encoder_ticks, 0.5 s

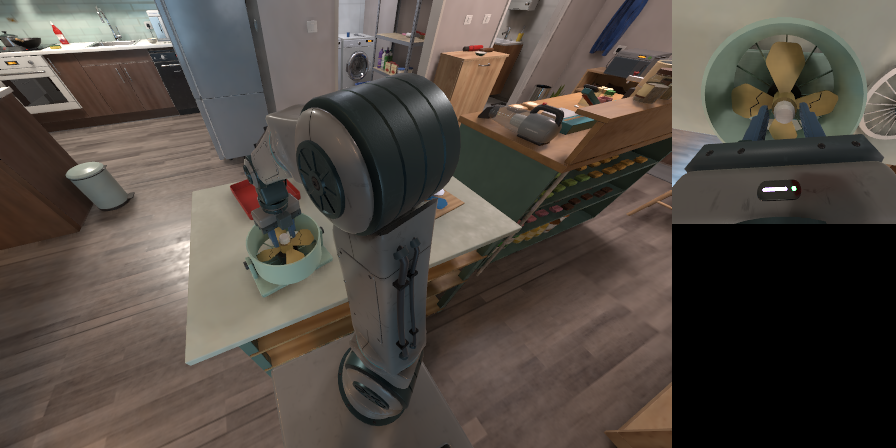R joints -36 7 -22 119 3 55 173, 434 100 117, 0 -1 -100, 32 -95 1, 44. Torso joints 387. Base. Head -22 46. Camera -2 120 600, 64 -26 -72, -38 -93 0
1636,2125,1792,3400,2079,2673,4022,44,387,0,0,2048,1795,2573

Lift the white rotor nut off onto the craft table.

1360,2146,1493,3402,2129,2675,4012,44,387,0,0,2048,1795,2573
